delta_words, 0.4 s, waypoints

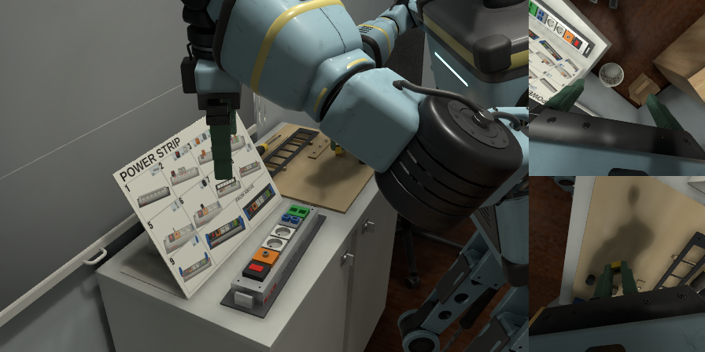R 188 645 1251, 0 100 0, -100 0 -8, 16. L -56 294 574, 0 100 0, 1 0 -100, 110. Base. Camera 753, -1 51 86, 100 2 0

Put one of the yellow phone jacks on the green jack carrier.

R left 62 near 134 cw 16 close 15 L right 0 B500500500
